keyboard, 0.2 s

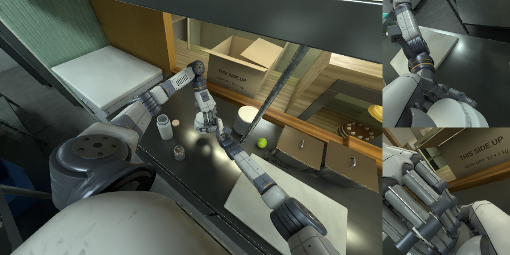R 60 524 407, -82 33 46, 48 -2 88, 79, tips 15 2 124, 20 96 125, 3 96 125, -13 96 122, -28 92 108. L 52 483 403, -1 100 1, -48 -2 88, 68, tips 15 -5 124, 21 -86 126, 4 -90 126, -12 -86 121, -28 -85 109. Head 37 54. Camera 650, 0 81 58, 100 0 0

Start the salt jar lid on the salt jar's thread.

R> x14 L> x15 thumb 2 14 1 index 1 -7 1 middle 0 -4 0 ring -1 -3 0
